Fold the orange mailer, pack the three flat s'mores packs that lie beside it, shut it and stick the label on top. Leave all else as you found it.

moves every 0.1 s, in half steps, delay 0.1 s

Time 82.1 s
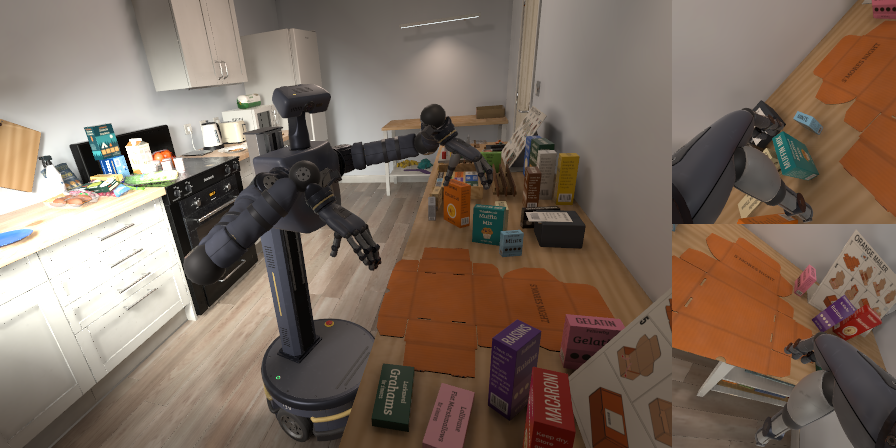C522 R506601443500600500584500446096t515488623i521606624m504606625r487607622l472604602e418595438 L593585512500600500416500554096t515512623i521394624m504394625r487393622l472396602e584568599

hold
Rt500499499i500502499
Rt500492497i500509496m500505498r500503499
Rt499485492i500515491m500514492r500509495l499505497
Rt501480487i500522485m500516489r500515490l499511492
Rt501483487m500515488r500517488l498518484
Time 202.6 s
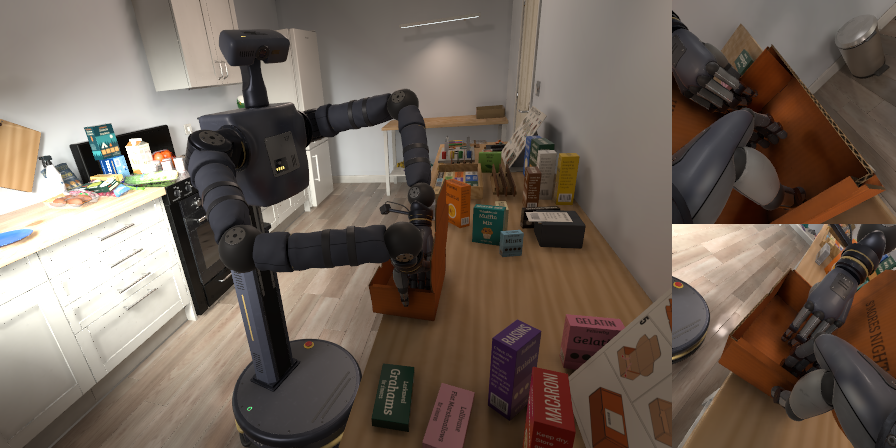C522 R533623427501600501533498594008t516537622i520559623m504559623r487559621l472562609e451575411 L545631461509600495539501592068t514495624i521412625m504411625r488410622l472408608e554527540

R506512496528500493500t502522491i500488496m500494498r501497499l500498500
R506510496528500493500
R507508499527502490500
R508508502524502491500t501518492m501494498r500496499l501498500
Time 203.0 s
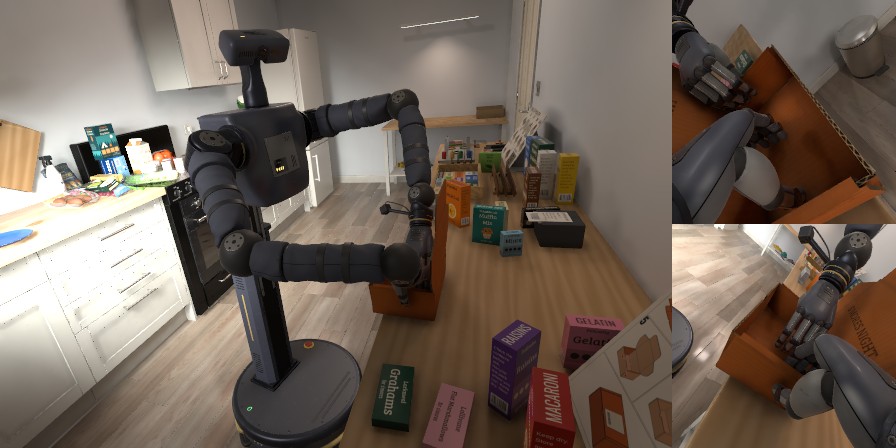C522 R533623426507598520532479592004t516540622i522559624m504559623r488559621l472561609e451578413 L545631461508600495539501592069t515495624i521412625m504411625r488410622l472408608e554527540

R510506502521502492500
R509506504511502496500r500496498
R510506507497502501500r501495498
R510506507485502504500
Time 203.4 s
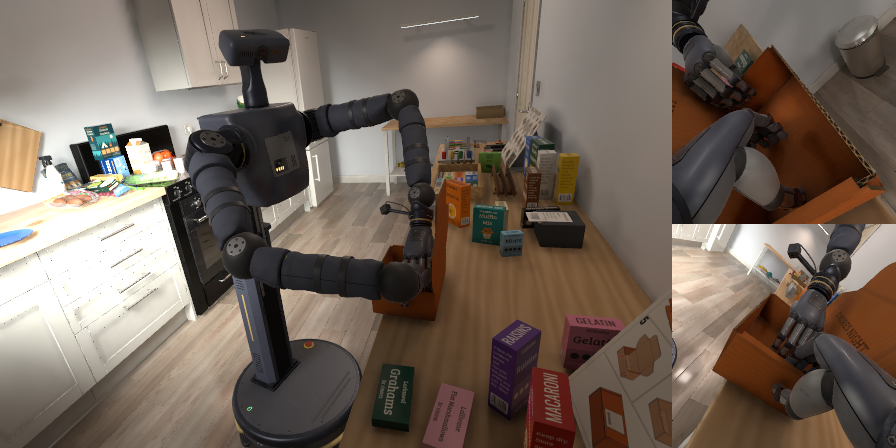C522 R533623426511594532532467589004t516539622i521558624m505559624r488559621l472562610e452580414 L545631461508600495539501592069t515495624i521412625m504411625r488410622l472408608e554527540

R511508509477502507500
R511510509473502510500
R509512509473500510500r500496499
R510514507472500509500e505484494
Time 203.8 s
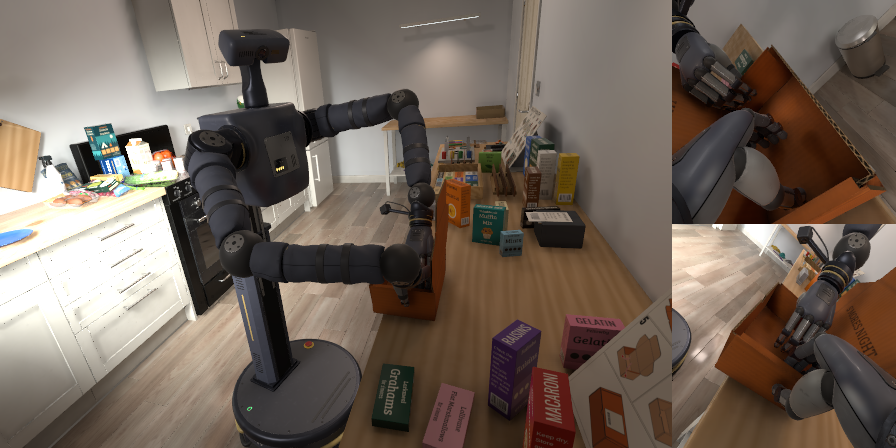C522 R533623426506599516533483593004t517539622i521558624m505558623r488558621l473560609e451578413 L545631461509600495539501592069t515495624i521412625m504411625r488410622l472408608e554527540

R510514507471502511500t501519493e505482494
R508516506476502509500i499491497
R507516503484502506500
hold
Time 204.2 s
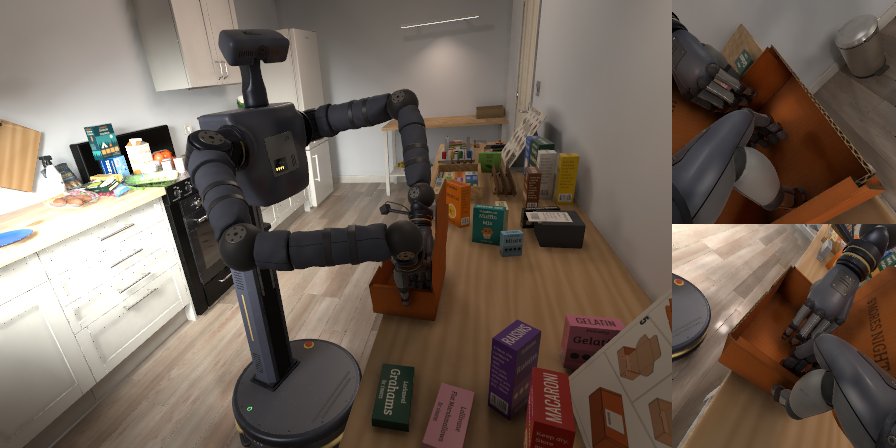C522 R534623427499600495533505594004t517538622i521557623m505557623r488557621l473559609e453574411 L545631461509600495539501592068t514495624i521412625m504411625r488410622l472408608e554527540

R506516501499502502500
hold
hold
R507516499511500496500t500521491m500496498
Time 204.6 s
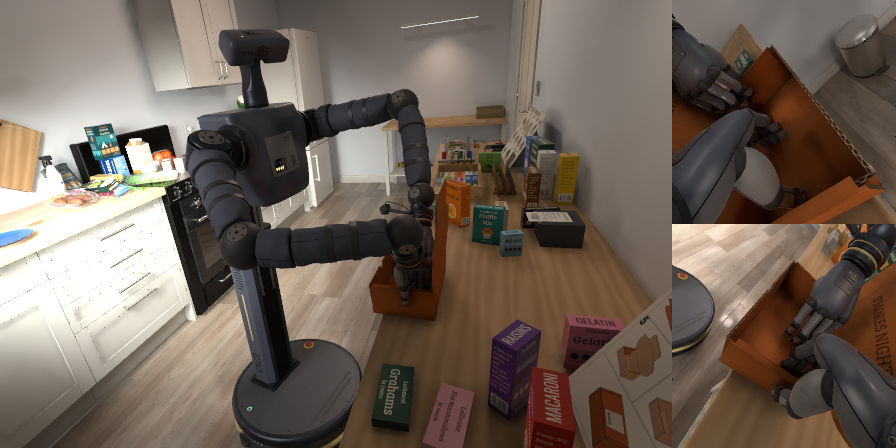C522 R534623427497600492534509594004t517538623i521557623m505557623r488556621l473559609e453573411 L545631461509600495539501592068t514495624i521412625m504411625r488410622l472408608e554527540

R506514496521500492500
R506512496526500492500
R506512496528500493500
R508512497528500491500
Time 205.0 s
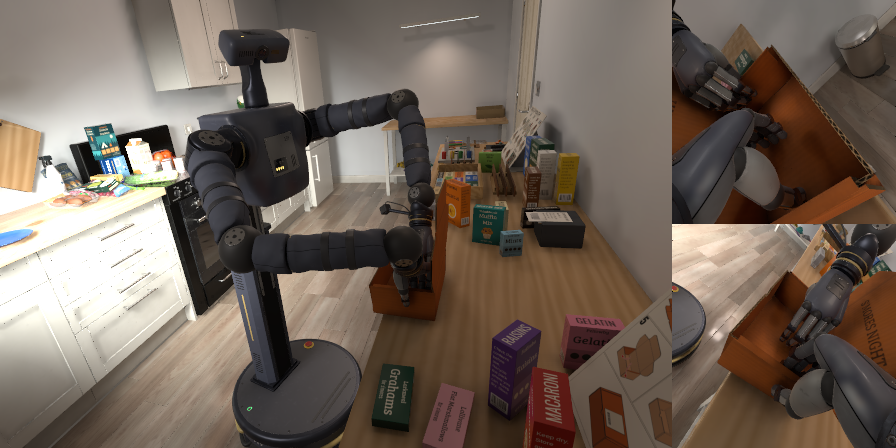C522 R533623426502600505533494594004t517538622i521557624m505558623r488557621l473559609e452575411 L545631461509600495539501592068t514495624i521412625m504411625r488410622l472408608e554527540

R507510499527502490500
R507508499527502490500t500519492r500496498
R507508499527500490500
R509508500524500491500
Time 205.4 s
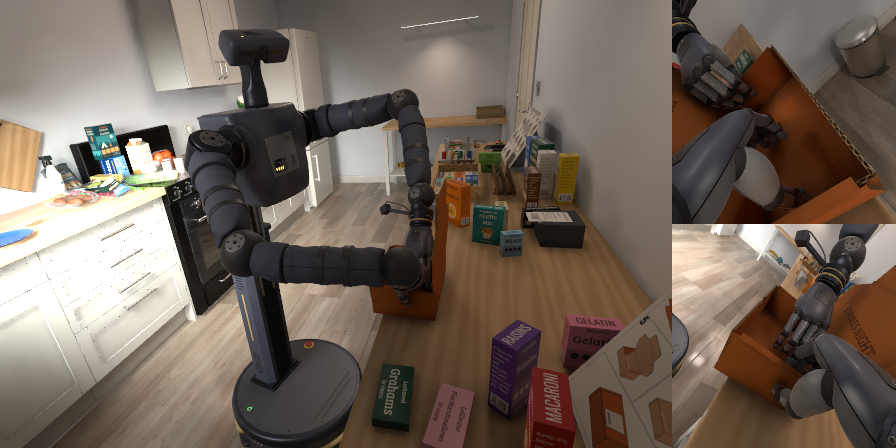C522 R533623426508597524532475591004t516539622i521558624m505558623r488558621l473560609e451578413 L545631461509600495539501592069t515495624i521412625m504411625r488410622l472408608e554527540

R508506502517502492500
R509506504505502498500
R511506505495502502500
R510508507482502505500t500517493m500494497l501496499
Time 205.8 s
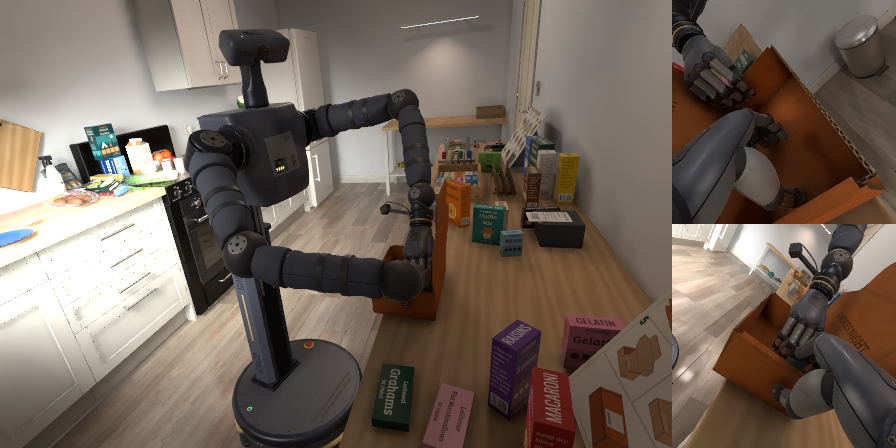C522 R533623426510595530531468590004t516539622i521558624m505558623r487558621l473561610e452579414 L545631461508600495539501592069t515495624i521412625m504411625r488410622l472408608e554527540

R509508509474502508500
R510510507472502509500
R510512507472502509500t500518493l500499500
R510514507471502511500e503484493
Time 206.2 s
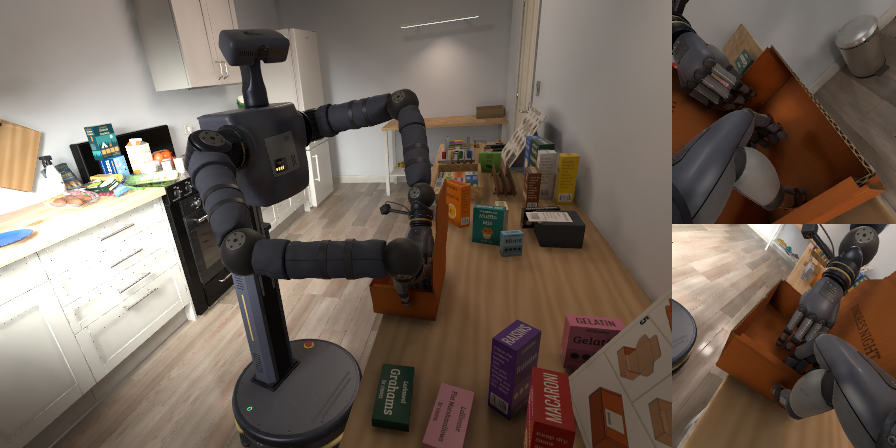C522 R534623426504599511532488594004t516539622i521558624m505558623r488557621l473559609e452577413 L545631461509600495539501592069t515495624i521412625m504411625r488410622l472408608e554527540

R508516506473502510500
R509516504481502509500i499492497l499501500
R508516502487502505500
Rm500496498
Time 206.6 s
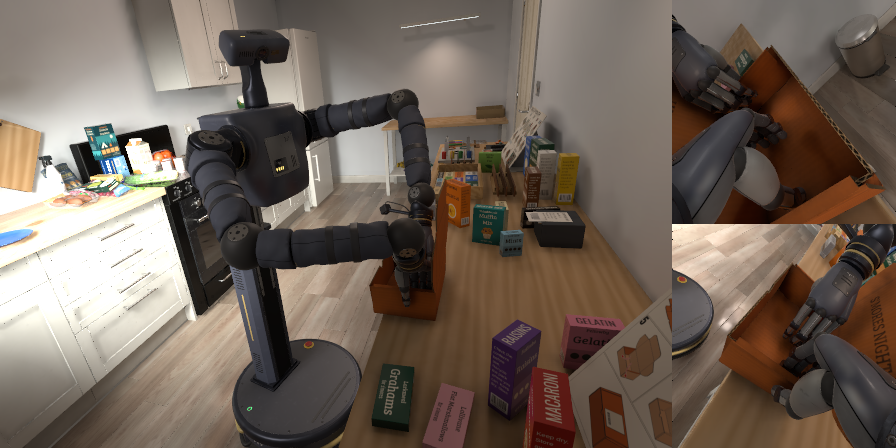C522 R534623427497600493533507594004t516538623i521557623m505557622r488556620l473559609e453574411 L545631461509600495539501592068t514495624i520412625m504411625r488410622l472408608e554527540

hold
hold
R505514498512500497500
R506512496523500493500
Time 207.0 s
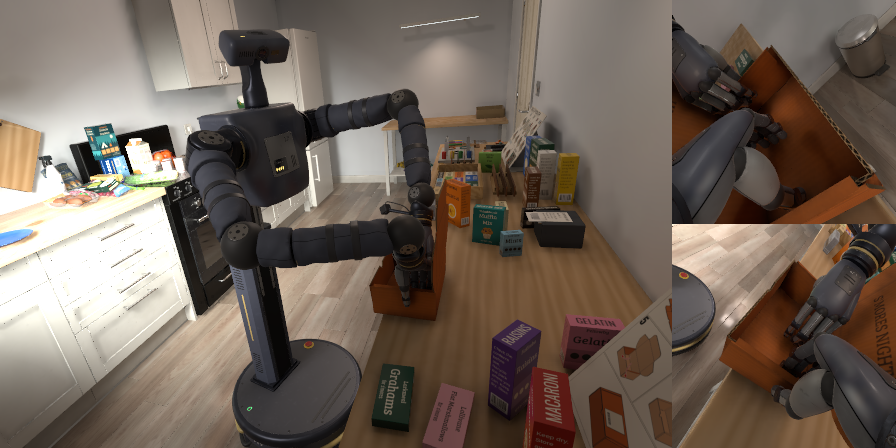C522 R534623427497600491533509594004t516538623i520557623m505557622r488556620l472559609e453573411 L545631461509600495539501592068t514495624i520412625m504411625r488410622l472408608e554527540

R506512496527502490500t500522491i500491497m500494498l500499500
R506510496527502490500
R506510496527500490500
R508510497527500490500t500520492l500498500
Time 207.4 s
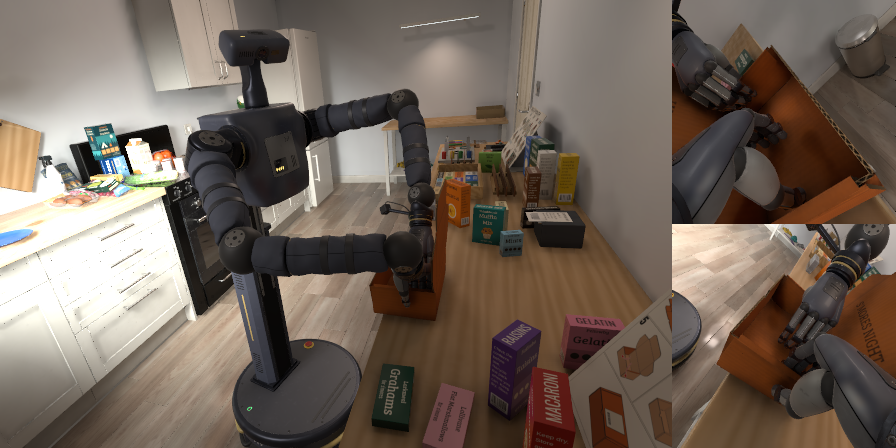C522 R534623426503600508533492594004t516538623i521557624m504557623r488557621l472559609e452576412 L545631461509600495539501592069t515495624i520412625m504411625r488410622l472408608e554527540

R507508499528500491500i499489496m500493497
R507508499528502491500
R509506500523502493500
R508506502516502494500
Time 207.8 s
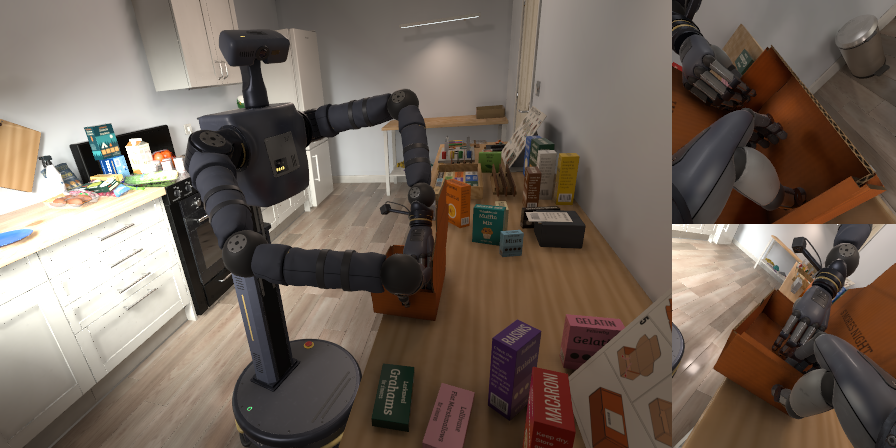C522 R534623426509595528531470590004t516538623i521558624m504558623r487558621l472560610e452579414 L545631461509600495539501592069t515495624i521412625m504411625r488410622l472408608e554527540

R510506502505502498500
R511506505493502501500
R510508507482502505500
R510510507477504507500
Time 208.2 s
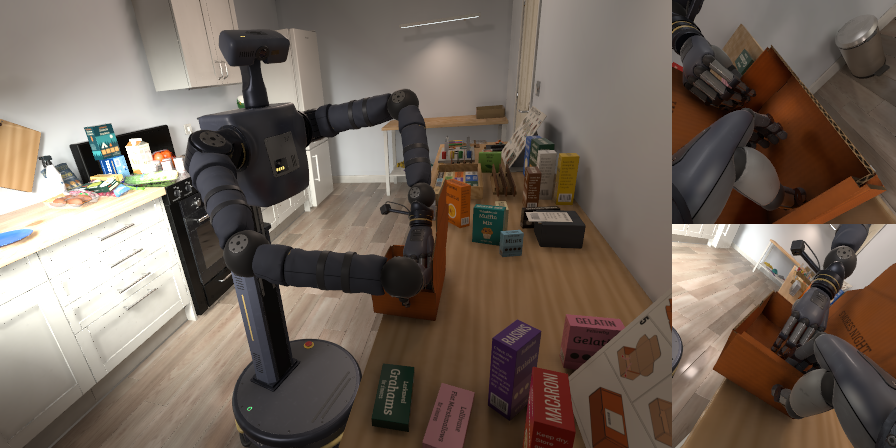C522 R534623426509596527531472591004t516539623i520558624m504558623r487558621l472560610e453579414 L545631461509600495539501592069t515495624i520412625m504411625r488410622l472408608e554527540

R510510507472504509500
R510512507472502509500e502484492
R511514505472502509500
R509516504473502510500
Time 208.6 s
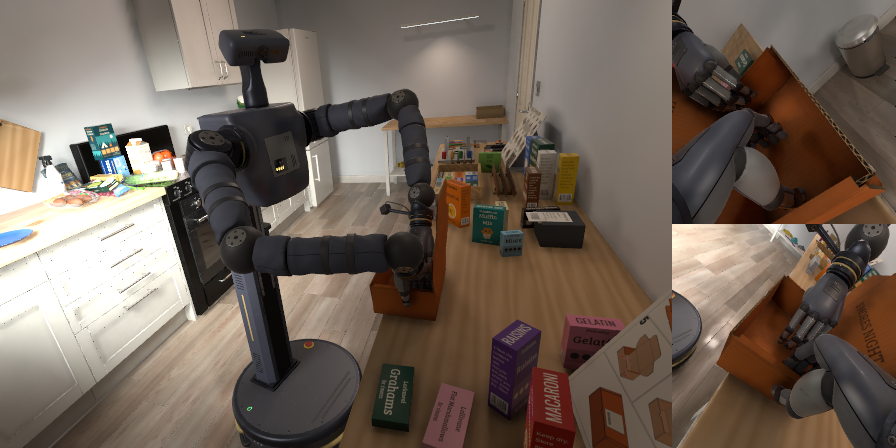C522 R534623426503600508532491594004t516538623i520557624m504557623r488557621l472558609e452576412 L545631461509600495539501592069t515495624i520412625m504411625r488410622l472408608e554527540

R509516504479502508500
R508516502487500505500
Rt499521491i500491497l500501500
hold
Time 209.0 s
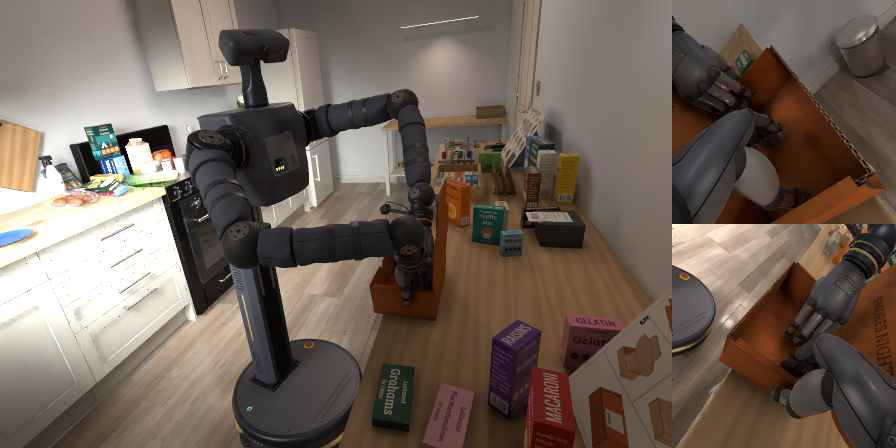C522 R534623427498600492532509594004t516537623i520556624m504556622r488556620l472557609e454573411 L545631461509600495539501592068t514495624i520412625m504411625r488410622l472408608e554527540

hold
R508514497511502496500
R506514496521502492500
R507512494526500492500t499522491i499492497l500499500
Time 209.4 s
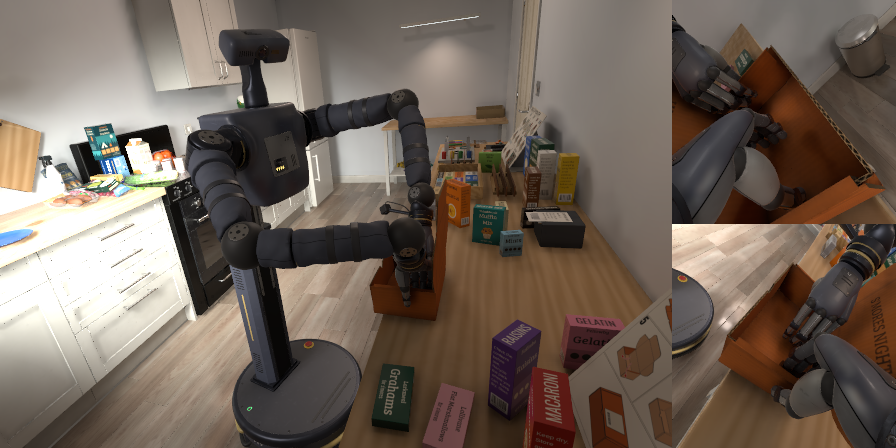C522 R534623427499600496533504594004t516537623i521556624m504556622r488556620l472558609e454573411 L545631461509600495539501592068t514495624i520412625m504411625r488410622l472408608e554527540

R507512494528500491500
R506510496528502491500
R506510496527502490500
R508508497527500490500
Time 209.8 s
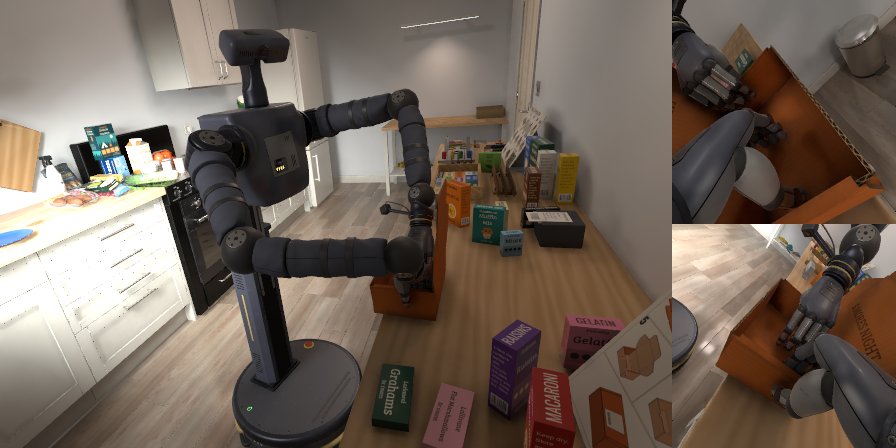C522 R534623426505599515532484593004t516538623i520557624m504557623r488557621l472558609e452576412 L545631461509600495539501592069t515495624i520412625m504411625r488410622l472408608e554527540

R508508497527502490500
R507506499524502491500
R509506500517502492500t499520492
R510506502505502498500
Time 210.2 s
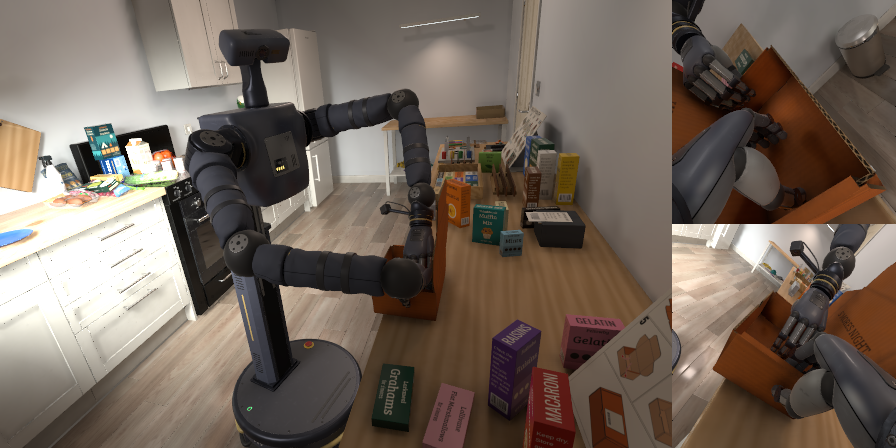C522 R534623426510595531530468590004t516538623i520557624m504557624r487558621l472560610e453579414 L545631461509600495539501592069t515495624i520412625m504411625r488410622l472408608e554527540

R509506504495502502500
R511508505482502505500
R510508507474502508500
R510510507472504509500e494486489
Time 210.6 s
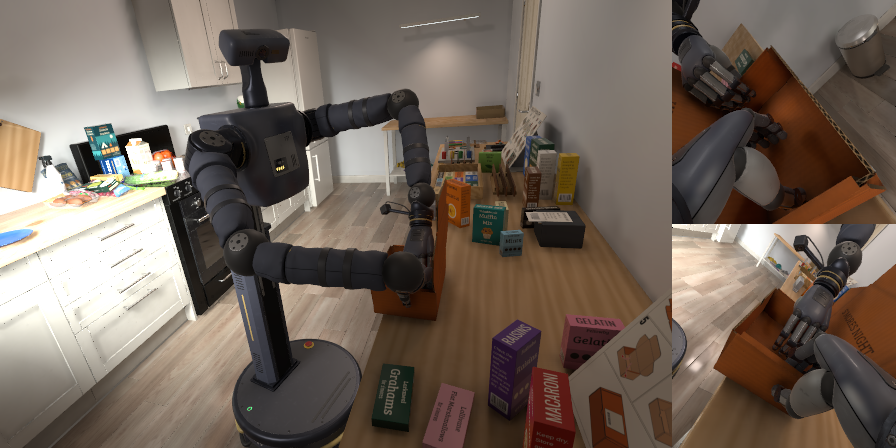C522 R534623426507597522531477592004t516538623i520557624m504557623r487557621l472559610e453578414 L545631461509600495539501592069t515495624i520412625m504411625r488410622l472408608e554527540

R510512507472502509500e498484490
R509514504472502509500
R509514504473502510500
R509516504479502508500
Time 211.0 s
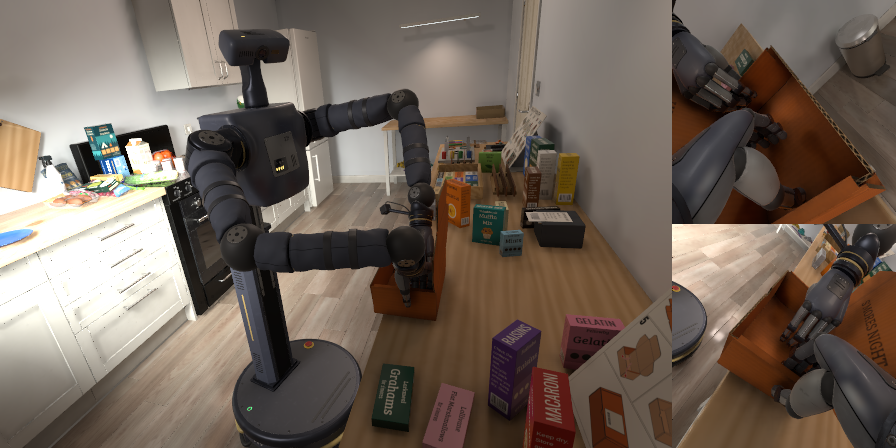C522 R534623427500600500532500595004t516538623i520557624m504557623r488556620l472557609e453574412 L545631461509600495539501592069t515495624i520412625m504411625r488410622l472408608e554527540

R508516502487502505500
hold
hold
R506514496511500496500
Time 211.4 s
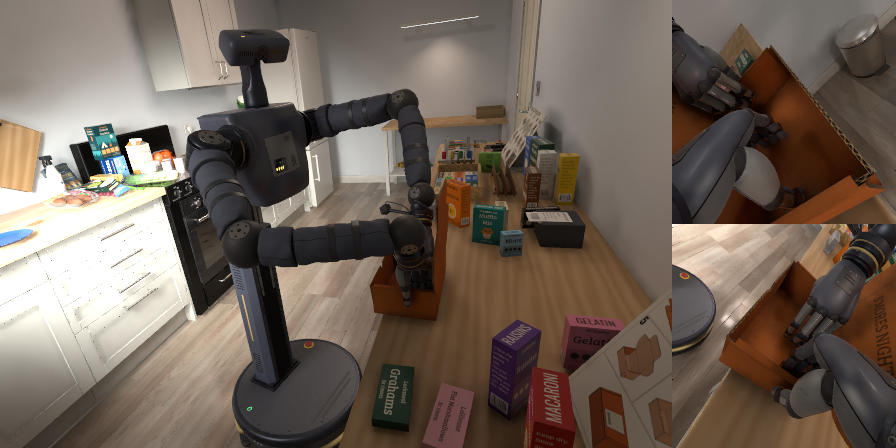C522 R534623427497600491533509594004t516537623i520556624m504556622r488556620l472557609e454573411 L545631461509599495539501592068t515495624i520412625m504411625r488410622l472408608e554527540

R507512494521500492500
R507512494528500491500
R507510494528500491500
R506510496527502490500
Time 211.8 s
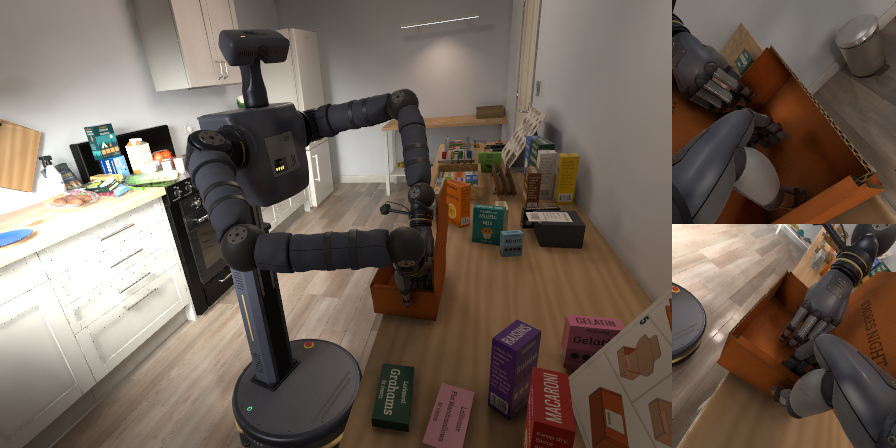C522 R534623426502600506532494595004t516538623i520557624m504556623r488556620l472557609e453575412 L545631461509599495539501592069t515495624i520412625m504411625r488410622l472408608e554527540

R508508497527502490500
R508508497528502491500
R508508497527502490500
R507506499521502492500
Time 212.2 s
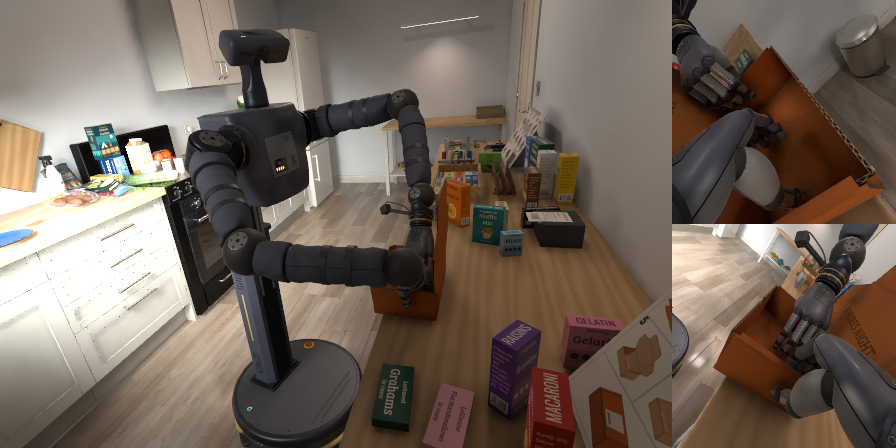C522 R534623426507597522531477592004t516538623i520557624m504557623r488557621l472559610e453578413 L545631461509600495539501592069t515495624i520412625m504411625r488410622l472408608e554527540

R509506500516502494500
R508506502505502498500
R509506504495502502500
R511506505484502506500
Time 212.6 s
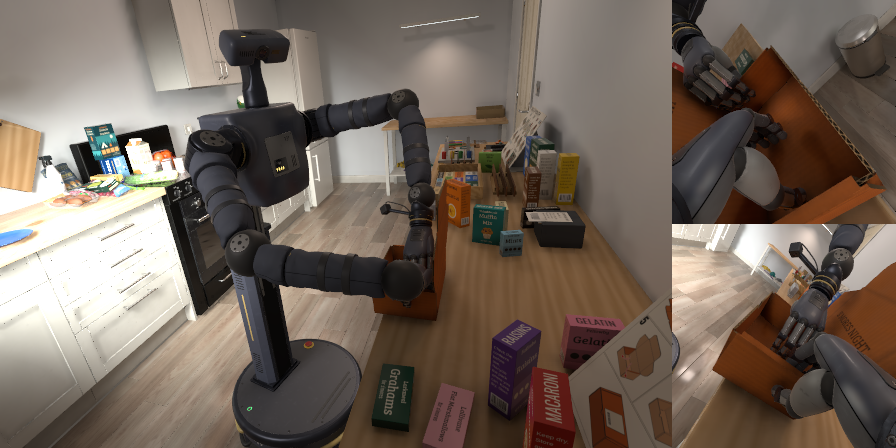C522 R534623426510595530530469590005t516538623i520557624m504557623r487558621l472560610e453579414 L545631461509600495539501592069t515496624i520412625m504411625r488410622l472408608e554527540

R510508507475502506500
R510510507472502507500
R510512507472502509500e500484491
R511512505471502511500
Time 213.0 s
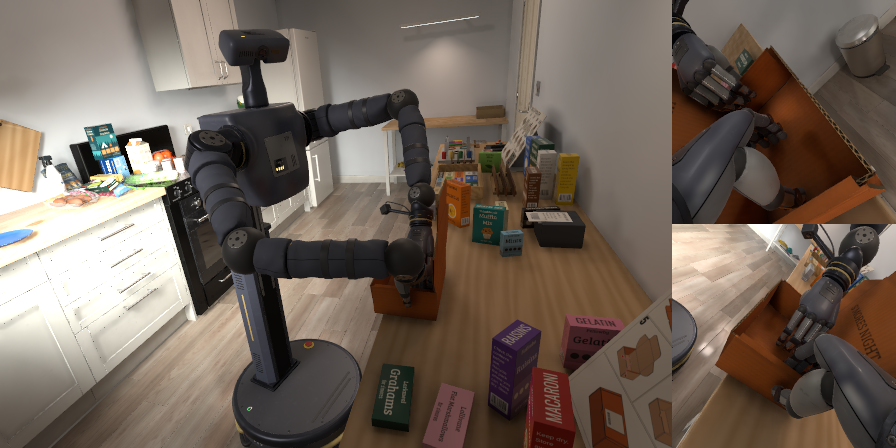C522 R534623426504599511531488594004t516538623i520557624m504557623r488557620l472558609e453577413 L545631461509600495539501592069t515496624i520412625m504411625r488410622l472408608e554527540

R509514504472502509500t498520492i500491496m501493496
R509514504480502506500
R508514502489502506500
R507514499
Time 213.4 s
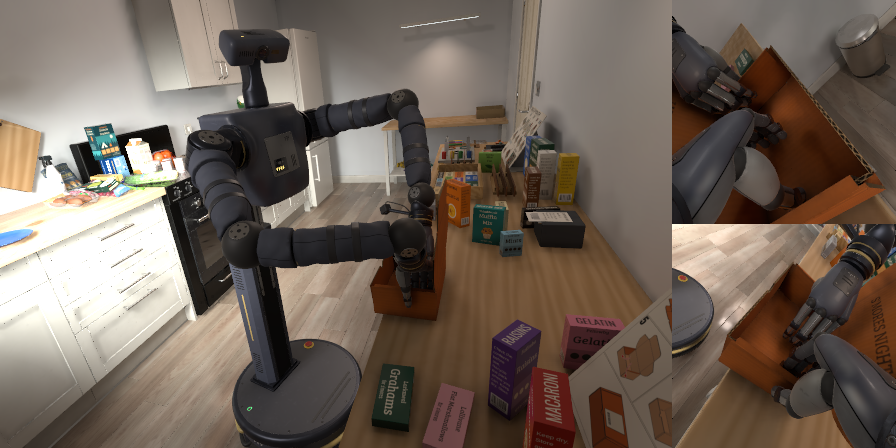C522 R534623427498600493532507594004t516537623i521556623m505556622r488556620l472557609e454573411 L545631461509599495539501592069t515495624i520412625m504411625r488410622l472408608e554527540

hold
R505514498500500500500t499522491i500492498
hold
R505514498503502499500
